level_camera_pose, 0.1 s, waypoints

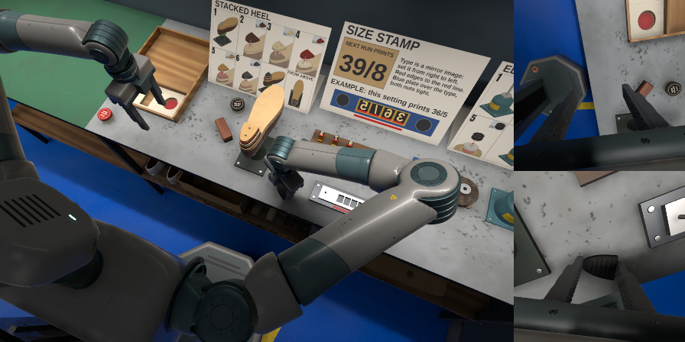R 16 978 363, 0 100 -1, 60 -1 -80, 56. L -350 729 508, 0 100 0, 42 1 91, 79. Camera 991, -7 91 40, 100 7 0
R504744341500600499560499420056 L413682377500600500542501591079

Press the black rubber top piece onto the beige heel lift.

R504736341499600500577500436047 L412682377500600500543500590079
